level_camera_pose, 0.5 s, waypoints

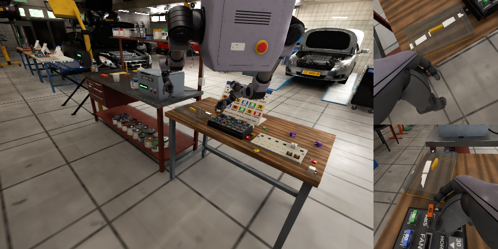R 273 531 1277, -37 80 -47, -62 17 77, 12, tips 14 29 124, 22 66 125, 5 45 63, -12 43 55, -28 40 51. L -141 414 1311, -27 82 -51, -57 -56 -60, 24, tips 15 -20 124, 23 -73 125, 5 -44 74, -11 -40 66, -27 -38 59. Base. Camera 631, 2 46 89, 100 -4 0
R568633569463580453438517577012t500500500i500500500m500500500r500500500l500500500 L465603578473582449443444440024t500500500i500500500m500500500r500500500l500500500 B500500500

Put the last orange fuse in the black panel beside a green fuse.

R568638569464582455443519580000t503512497i499488497 Lm500500501l500500499
